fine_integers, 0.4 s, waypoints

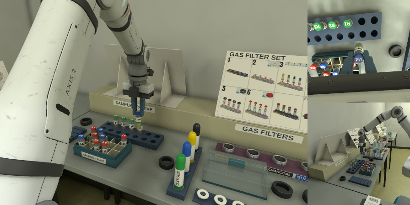R 592 246 153, 1 0 -100, 22 -98 0, 21. Camera 42 -227 486, 75 54 -37, 60 -80 3
59203,24576,15309,-31204,-3432,-186,2099

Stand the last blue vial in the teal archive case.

48400,24811,15742,-31205,-3427,-101,0
